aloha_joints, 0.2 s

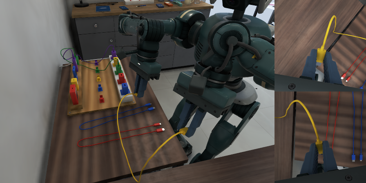R joints 100 17 -79 92 87 -97 -103, 485 -14 229, 24 5 -97, -4 -100 -6, 11. L joints 103 44 -74 95 86 -104 -124, 515 221 290, 31 3 -95, 9 -100 0, 15. Torso joints 291. Base. Camera 763 382 614, -44 -65 -62, -83 56 0
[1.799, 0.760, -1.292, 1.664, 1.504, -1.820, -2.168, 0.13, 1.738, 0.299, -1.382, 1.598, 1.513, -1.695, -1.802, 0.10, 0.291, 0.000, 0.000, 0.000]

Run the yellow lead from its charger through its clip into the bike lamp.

[1.848, 0.751, -1.317, 1.676, 1.508, -1.822, -2.086, 0.00, 1.798, 0.397, -1.343, 1.654, 1.496, -1.710, -1.929, 0.00, 0.291, 0.000, 0.000, 0.000]
